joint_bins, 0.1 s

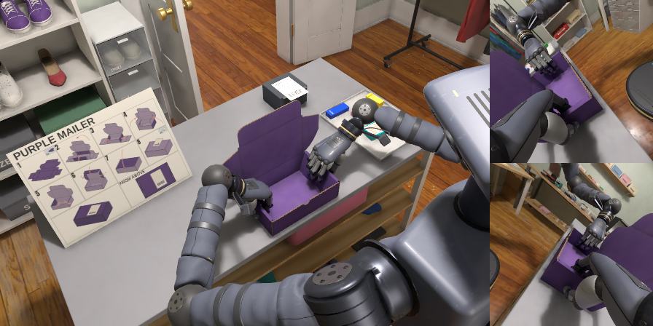R joints 39 32 -40 85 92 -76 -65, 510 -96 36, -2 24 -97, -6 97 24, 17, tips 16 36 122, 21 68 126, 4 68 126, -12 69 121, -27 66 109. L joints 46 38 -52 92 83 -74 -50, 508 132 32, 0 4 -100, -4 100 4, 4, tips 16 -40 122, 22 -58 125, 4 -59 124, -13 -59 120, -27 -58 109. Torso joints 738. Base. Camera -120 447 988, 62 -29 -73, -50 -86 -8

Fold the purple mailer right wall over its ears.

128 128 128 128 128 128 128 4 128 128 128 128 127 128 128 127 127 128 127 128 128 128 128 128 128 128 128 128 128 128 1 128 128 128 128 128 128 128 128 128 128 128 128 128 128 128 128 128 128 128
